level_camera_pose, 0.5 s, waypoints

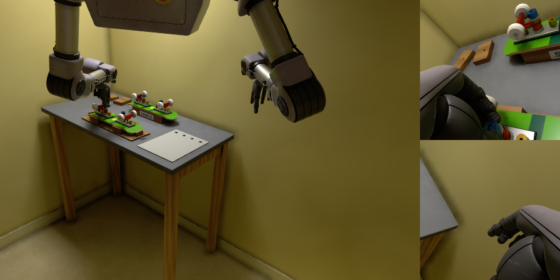R 209 342 1076, 0 100 0, 10 0 100, 96, tips 15 -12 123, 26 105 124, 5 106 125, -16 106 122, -40 102 103. L -463 474 1312, 0 100 0, 11 0 -99, 9, tips 14 -36 124, 21 -59 125, 5 -61 124, -12 -43 56, -28 -40 51. Base. Camera 1348, 4 43 90, 100 -8 0
R552586519500600500510500600096t500500500i500500500m500500500r500500500l500500500 L384618578500600500511500401009t500500500i500500500m500500500r500500500l500500500 B500500500

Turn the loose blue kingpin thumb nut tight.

L384619578500600500501500400000t504472487i499515493m500513494
